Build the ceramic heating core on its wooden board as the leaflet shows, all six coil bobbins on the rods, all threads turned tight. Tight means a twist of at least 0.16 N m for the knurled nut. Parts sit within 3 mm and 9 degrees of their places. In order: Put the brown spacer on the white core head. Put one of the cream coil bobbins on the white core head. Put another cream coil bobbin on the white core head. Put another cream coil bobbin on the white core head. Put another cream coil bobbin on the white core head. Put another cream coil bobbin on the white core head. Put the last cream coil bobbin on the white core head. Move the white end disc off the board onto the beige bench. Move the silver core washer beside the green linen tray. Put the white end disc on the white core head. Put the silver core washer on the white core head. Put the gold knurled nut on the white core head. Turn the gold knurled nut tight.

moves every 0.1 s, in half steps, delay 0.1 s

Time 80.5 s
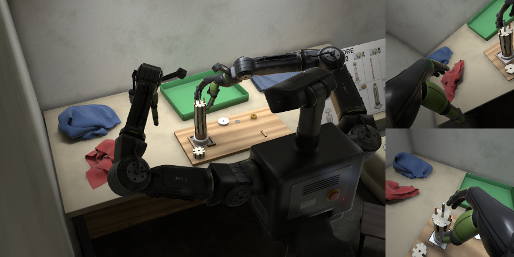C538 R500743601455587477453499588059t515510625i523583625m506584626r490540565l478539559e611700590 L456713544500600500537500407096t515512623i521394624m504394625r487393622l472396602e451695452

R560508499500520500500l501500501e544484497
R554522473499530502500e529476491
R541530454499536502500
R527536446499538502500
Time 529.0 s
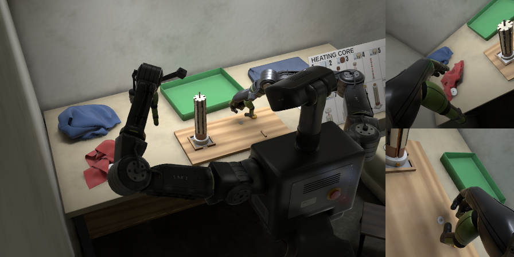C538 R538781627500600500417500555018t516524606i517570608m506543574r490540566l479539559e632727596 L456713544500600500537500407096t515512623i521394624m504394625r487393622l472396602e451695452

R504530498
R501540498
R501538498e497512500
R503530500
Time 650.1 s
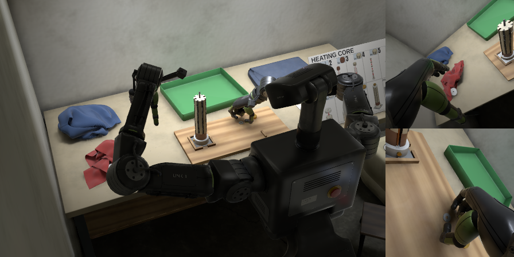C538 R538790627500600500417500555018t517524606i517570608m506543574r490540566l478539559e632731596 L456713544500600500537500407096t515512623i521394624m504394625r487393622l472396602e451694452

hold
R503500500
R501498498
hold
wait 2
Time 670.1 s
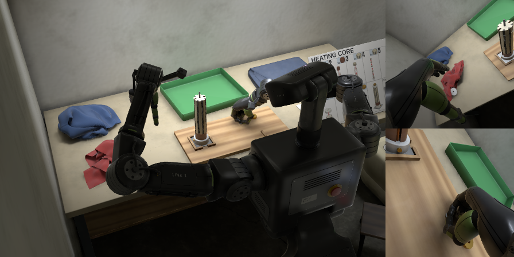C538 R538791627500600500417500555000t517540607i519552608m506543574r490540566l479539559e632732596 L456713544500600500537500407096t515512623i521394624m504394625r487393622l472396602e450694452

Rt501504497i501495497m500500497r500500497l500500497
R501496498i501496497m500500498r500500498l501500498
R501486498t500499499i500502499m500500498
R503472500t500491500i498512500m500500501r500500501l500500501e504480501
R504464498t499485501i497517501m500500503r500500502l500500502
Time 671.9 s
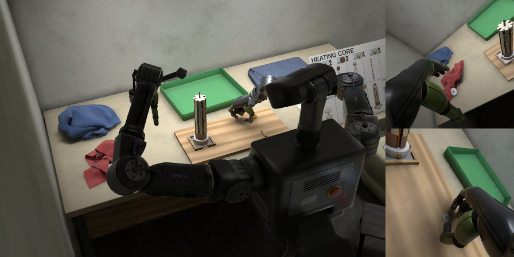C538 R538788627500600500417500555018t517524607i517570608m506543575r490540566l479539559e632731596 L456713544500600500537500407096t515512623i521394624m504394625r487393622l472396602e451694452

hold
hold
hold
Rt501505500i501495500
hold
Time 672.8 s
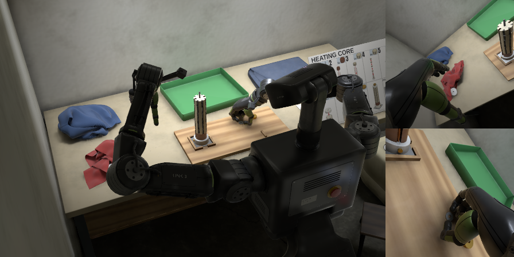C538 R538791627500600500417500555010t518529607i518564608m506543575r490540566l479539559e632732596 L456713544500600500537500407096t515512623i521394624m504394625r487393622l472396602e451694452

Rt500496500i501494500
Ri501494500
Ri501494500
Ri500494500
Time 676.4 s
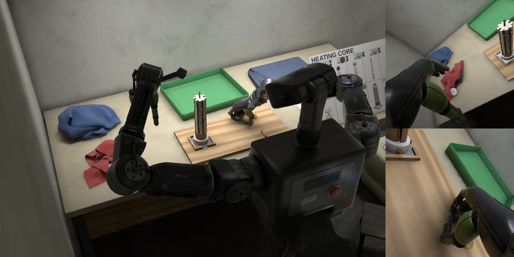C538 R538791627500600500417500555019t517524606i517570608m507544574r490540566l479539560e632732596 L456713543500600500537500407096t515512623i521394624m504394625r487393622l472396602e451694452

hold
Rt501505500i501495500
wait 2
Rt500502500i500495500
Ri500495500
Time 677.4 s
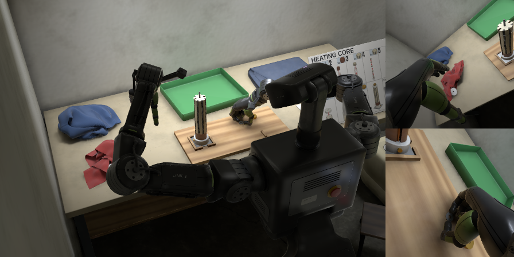C538 R538791627500600500417500555010t517527606i518560608m507544574r490540566l479539560e632732596 L456713544500600500537500407096t515512623i521394624m504394625r487393622l472396602e451694452

Ri500495500
Ri500495500
Ri500495500
Rt500503500i500499499r500500499l500500499
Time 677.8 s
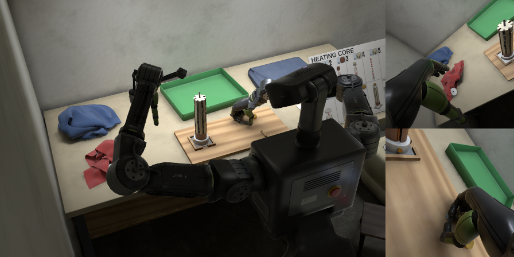C538 R538791627500600500417500555009t517525606i519554608m507544574r490540566l479539560e632732596 L456713544500600500537500407096t515512623i521394624m504394625r487393622l472396602e451694452

Rt500505500i500498500r499500500l501500500
Rl501500500
Rt500505500l500500501
Rt500505500
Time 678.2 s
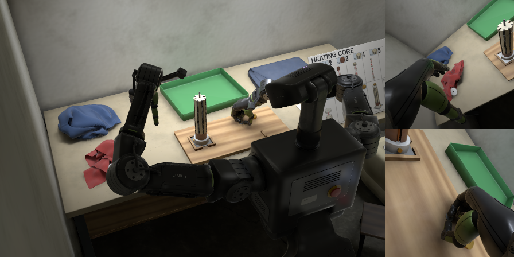C538 R538791627500600500417500555003t517530606i519551608m507544574r490540566l479539559e632732596 L456713544500600500537500407096t515512623i521394624m504394625r487393622l472396602e451694452

Rt500505500
Rt500505500r501500500
Rt500505500
Rt500505500
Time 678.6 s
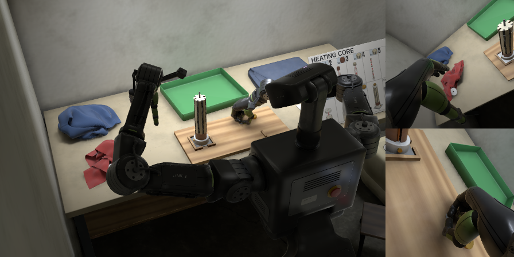C538 R538791627500600500417500555000t517535607i519551608m507544574r490540566l478539560e632732596 L456713544500600500537500407096t515512623i521394624m504394625r487393622l472396602e451694452

Rt500505500
Rt500505500
Rt500501499i500498499l500500499
Rt501502498i501497498m500500498r500500498l500500498
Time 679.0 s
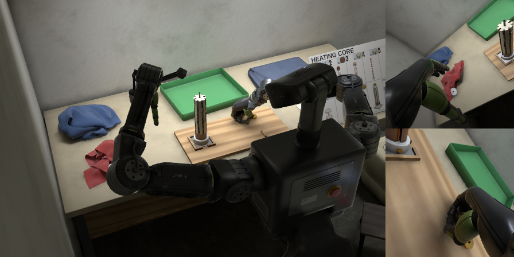C538 R538791627500600500417500555000t517540607i519552608m507544574r490540566l479539560e632732596 L456713544500600500537500407096t515512623i521394624m504394625r487393622l472396602e451694452

R503490500t501500498i501499498m500500499
R503478500t500495500i499507500r500500499
R503468500t500488500i498516500m499499502r500500501l501500501
R502462497t500488499i498517500
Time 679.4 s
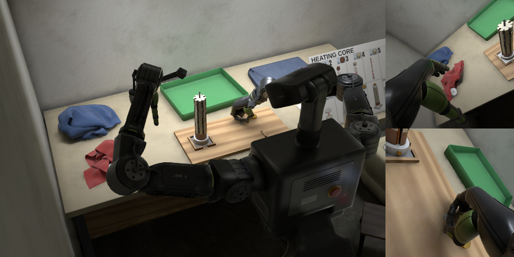C538 R538789627500600500417500555000t517537606i519554608m507544573r491540565l478539558e632731596 L456713544500600500537500407096t515512623i521394624m504394625r487393622l472396602e451694452

R501462498t500490500i498513500
R501464498t500494500i499506500e499478502
R503474500
hold
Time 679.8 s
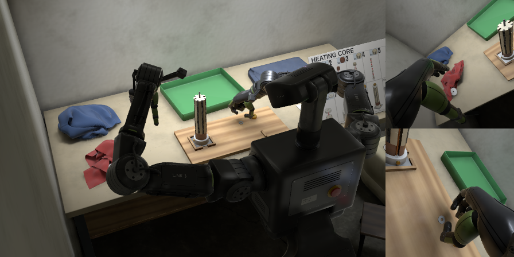C538 R538781627500600500417500555017t517525606i517570608m506543574r491540566l479539559e632726596 L456713544500600500537500407096t515512623i521394624m504394625r487393622l472396602e450694452

hold
hold
R502514497
R502532497
R502540497
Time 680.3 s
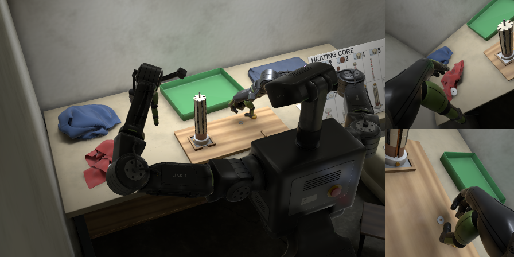C538 R538782627500600500417500555018t517524606i517570608m506543574r491540566l479539559e632727596 L456713544500600500537500407096t515512623i521394624m504394625r487393622l472396602e450694452

R503536500
R501528498
R501518498
R503508500
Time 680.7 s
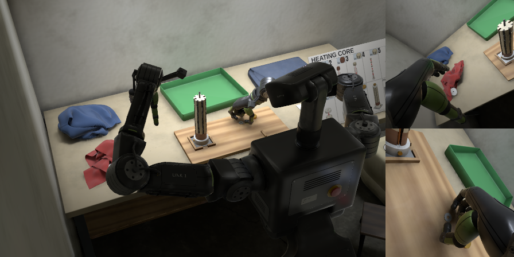C538 R538790627500600500417500555018t517524606i517570608m506543574r491540566l479539559e632731596 L456713544500600500537500407096t515512623i521394624m504394625r487393622l472396602e450694452

hold
R503498500
hold
Rt500505500i500495500
hold
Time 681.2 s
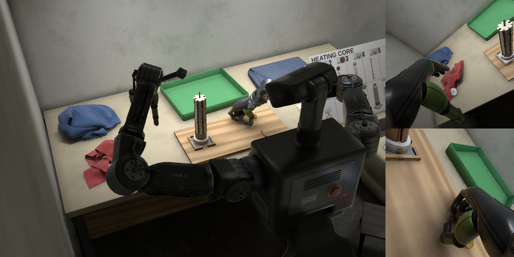C538 R538791627500600500417500555017t517525606i517569608m506543574r491540566l479539559e632732596 L456713544500600500537500407096t515512623i521394624m504394625r487393622l472396602e450694452

hold
Ri501495500
Ri501495500
Rt500501500i501495500
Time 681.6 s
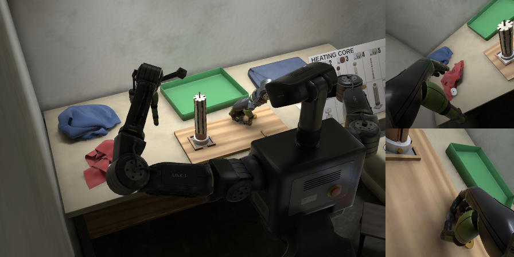C538 R538791627500600500417500555010t517529606i518564608m506543574r491540566l479539559e632732596 L456713544500600500537500407096t515512623i521394624m504394625r487393622l472396602e450694452

Rt500502500i500495500
Rt500503500i500495500
Rt500504500i500495500
Rt500504500i501495500
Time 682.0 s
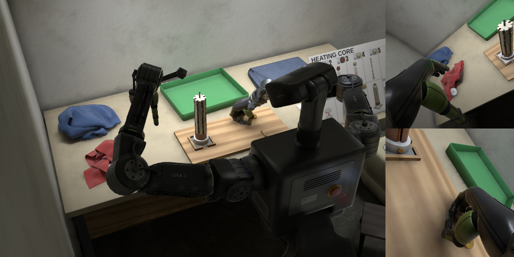C538 R538791627500600500417500555004t517532606i518559608m506543574r491540566l479539559e632732596 L456713544500600500537500407096t515512623i521394624m504394625r487393622l472396602e450694452

Ri501495500
Rt500503500i501495499m500501500
Rt500501500i500496499
Rt500501499m500501499
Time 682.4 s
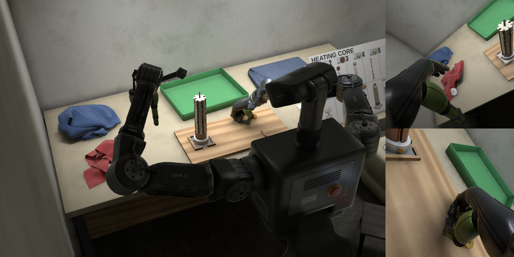C538 R538791627500600500417500555000t517536606i519552608m506544574r491540566l479539559e632732596 L456713544500600500537500407096t515512623i521394624m504394625r487393622l472396602e450694452

Rt500503500m500500501
Rt500504500i500499500m500500501
Rt500504500m500500501
Rt500504500
Rt501500500
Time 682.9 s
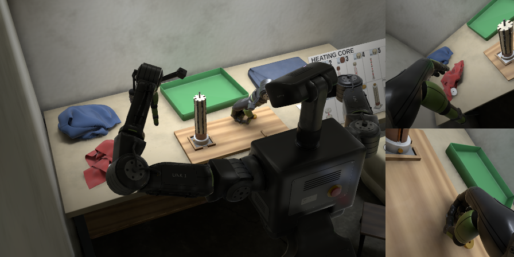C538 R538791627500600500417500555000t517540606i519552608m506543574r491540566l479539559e632732596 L456713544500600500537500407096t515512623i521394624m504394625r487393622l472396602e450694452

R503496500t500500499i500498499
R503484500t500496500i500503500
R503472500t500490500i499512500
R502464497t499487502i498517500
R502462497t500488500i498515499
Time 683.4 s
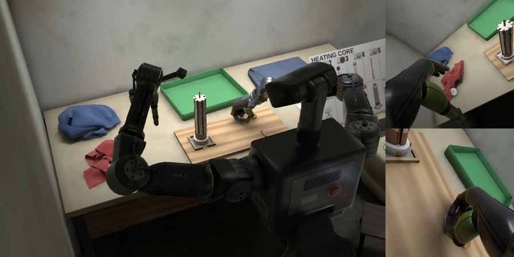C538 R538788627500600500417500555003t517534606i519559608m506544574r491540566l479539559e632730596 L456713544500600500537500407096t515512623i521394624m504394625r487393622l472396602e450694452

R501464498e499478502
R503470500i499503500e497480500
R501480498
hold
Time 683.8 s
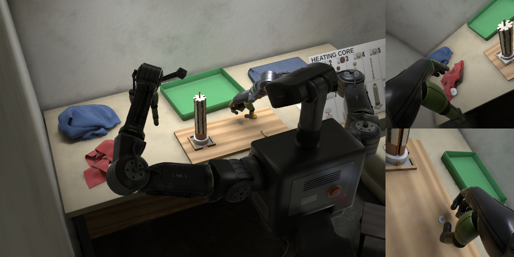C538 R538781627500600500417500555018t517524606i517570607m506544574r491540566l479539559e632727596 L456713543500600500537500407096t515512623i521394624m504394625r487393622l472396602e451694452

hold
hold
R503516500
R503532500
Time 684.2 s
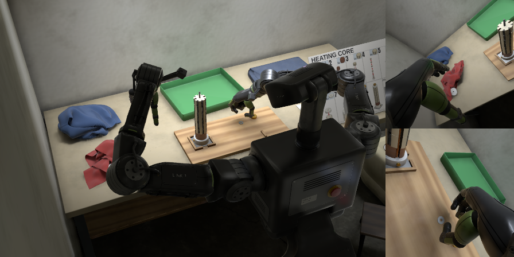C538 R538781627500600500417500555018t517524606i517570608m506544574r491540566l479539559e632726596 L456713544500600500537500407096t515512623i521394624m504394625r487393622l472396602e451694452

R503540500
R503538500
R503528500
R503518500
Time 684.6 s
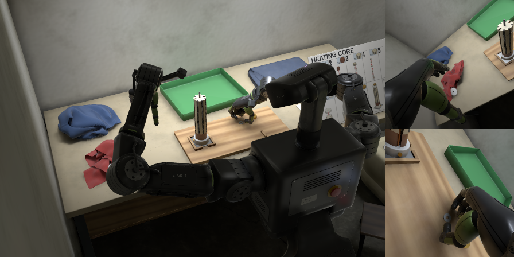C538 R538790627500600500417500555018t517524606i517570608m506544574r491540566l479539559e632731596 L456713544500600500537500407096t515512623i521394624m504394625r487393622l472396602e451694452

hold
R503502500
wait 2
Rt500505500i501495500
hold
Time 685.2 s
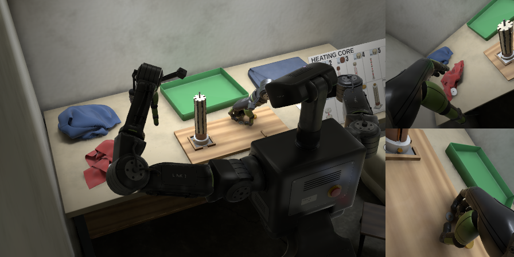C538 R538791627500600500417500555018t517524606i517570608m506544574r491540566l479539559e632732596 L456713544500600500537500407096t515512623i521394624m504394625r487393622l472396602e451694452

Ri501495500
Ri500495500
Ri500495500
Rt499497500i500495500
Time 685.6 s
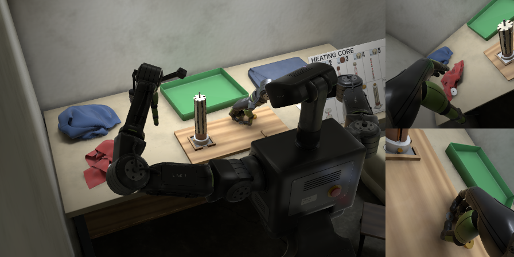C538 R538791627500600500417500555010t517529606i518564608m506544574r491540566l479539559e632732596 L456713544500600500537500407096t515512623i521394624m504394625r487393622l472396602e451694452

Rt500496500i501495500
Ri501495500
Rt500498500i501495500
Ri501495500
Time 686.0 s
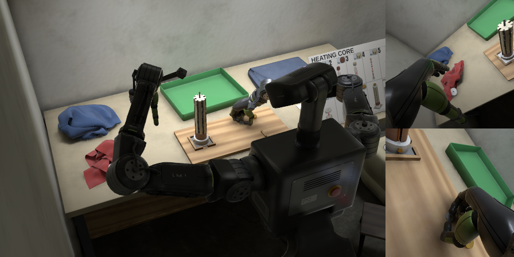C538 R538791627500600500417500555010t517526606i519558608m506543574r491540566l479539559e632732596 L456713544500600500537500407096t515512623i521394624m504394625r487393622l472396602e451694452

Ri500495500
Ri500495499
Rt500503499i500498498m500500499
Rt500505499i500497498m500500497r500500497l500500498
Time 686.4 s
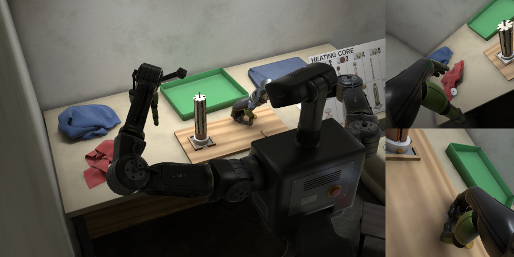C538 R538791627500600500417500555008t517525606i519553608m506543574r491540566l479539559e632732596 L456713544500600500537500407096t515512623i521394624m504394625r487393622l472396602e451694452

Rt500505499m500500497l500500497
Rt500503501i500499501m500500501r500500501l500500501
Rt500504501l500500502
Rt500504501
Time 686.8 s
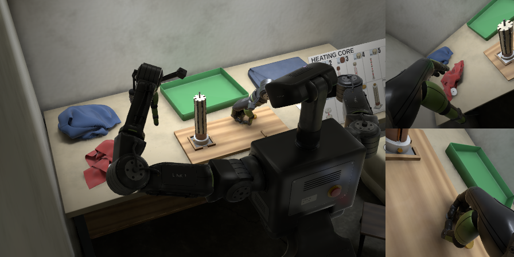C538 R538791627500600500417500555001t517531606i519551607m506543572r491540565l479539558e632732596 L456713544500600500537500407096t515512623i521394624m504394625r487393622l472396602e451694452

Rt500505500
Rt500505500
Rt500505500
Rt500505500
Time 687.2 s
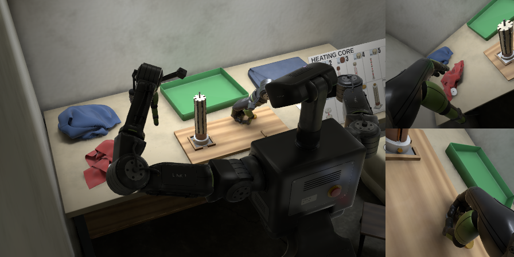C538 R538791627500600500417500555000t517536607i519551608m506543574r491540566l479539560e632732596 L456713544500600500537500407096t515512623i521394624m504394625r487393622l472396602e451694452

Rt500505500
Rt500505500
Rt501502498i501497498m500500499r499500499l500500499
R502490497t500500498i500499499
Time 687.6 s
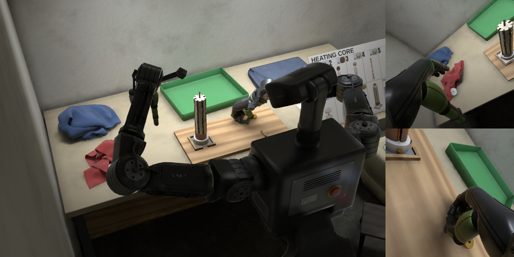C538 R538791627500600500417500555000t517540607i519552608m506543574r491540566l479539560e632732596 L456713544500600500537500407096t515512623i521394624m504394625r487393622l472396602e451694452

R504480498t500493500i499506500m500501500
R503468500t500487500i498515500m500500501l500500501
R503462500t500486501i498517500r500500501
R501462498i498513500e499476502
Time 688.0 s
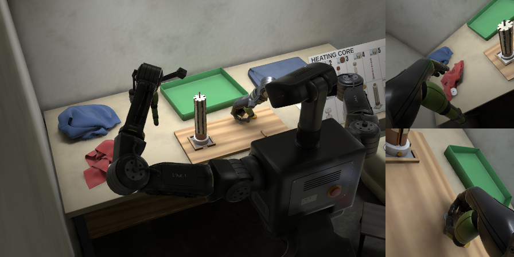C538 R538788627500600500417500555001t517535607i518557608m506544574r490540565l479539559e632730596 L456713544500600500537500407096t515512623i521394624m504394625r487393622l472396602e451694452

R501464498t500494501i499506500
R501474498t500497499
hold
R503496500
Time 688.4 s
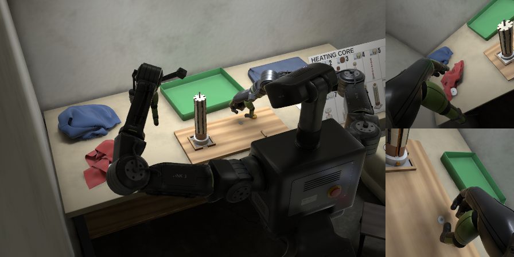C538 R538781627500600500417500555018t517524607i517570608m506543574r490540566l478539560e632726596 L456713543500600500537500407096t515512623i521394624m504394625r487393622l472396602e451694452

hold
hold
R501514498
R501532498
R501540498
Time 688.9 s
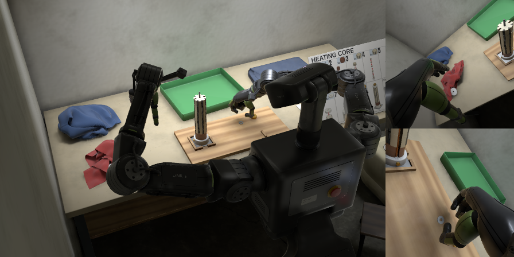C538 R538782627500600500417500555018t517523606i517570608m506543574r490540566l478539560e632727596 L456713543500600500537500407096t515512623i521394624m504394625r487393622l472396602e451694452

R503536500
R503528500
R503520500
hold
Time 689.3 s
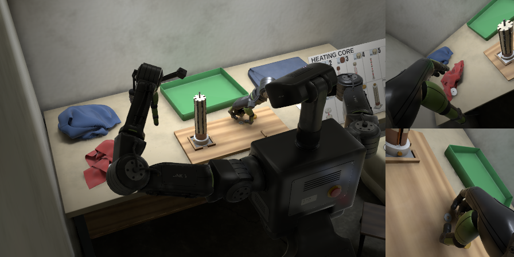C538 R538790627500600500417500555018t517523606i517570608m506543574r490540566l478539560e632732596 L456713544500600500537500407096t515512623i521394624m504394625r487393622l472396602e451694452

hold
hold
Rt500505500i501495500
hold
Ri500495500
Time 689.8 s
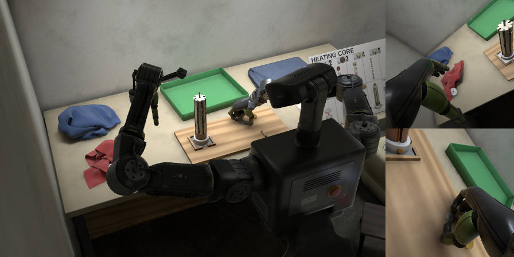C538 R538791627500600500417500555015t517525606i517568608m506543574r490540566l478539560e632732596 L456713544500600500537500407096t515512623i521394624m504394625r487393622l472396602e451694452

Ri500495500
Rt500501500i500495500
Rt500497500i501495500
Ri501495500
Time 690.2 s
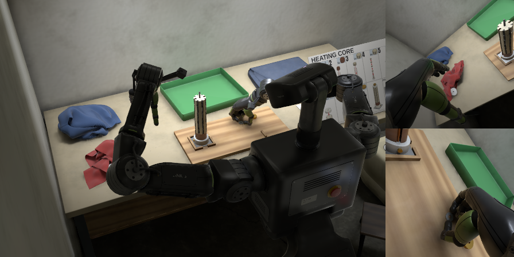C538 R538791627500600500417500555009t517529606i518562608m506543574r490540566l478539560e632732596 L456713544500600500537500407096t515512623i521394624m504394625r487393622l472396602e451694452

Ri501495500
Ri500495500
Ri500495500
Ri501495500
